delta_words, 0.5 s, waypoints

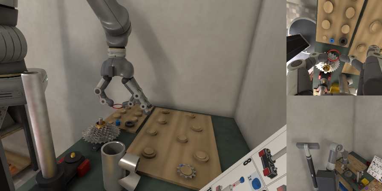R -85 217 528, 0 100 1, 99 0 -17, 32, tips 0 -30 158, 30 111 168, 0 25 160, -30 111 167. Camera 320, 1 31 95, 100 -4 0

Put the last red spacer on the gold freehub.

R left 40 up 3 near 73 tipnear 1 ccw 20 close 15t500501499i500505496m500498499r500500500
